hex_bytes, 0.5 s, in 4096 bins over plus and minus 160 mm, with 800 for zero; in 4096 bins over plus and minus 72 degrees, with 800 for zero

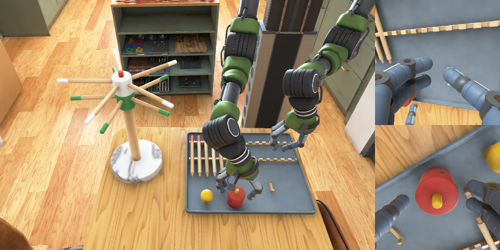R 151 747 491, 0 100 0, -91 0 41, 65, tips 0 -41 145, 12 41 147, -12 41 147. L 296 681 614, -31 95 3, 93 31 -22, 13, tips 0 15 145, 12 -14 146, -12 -14 147. Base. Camera 1762, 0 69 72, 100 0 0

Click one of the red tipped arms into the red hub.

7FF7FD8398008008009EB80087A80980078980080078880096C9A48B87A982E7B6E66800800800800800800800800800800800800
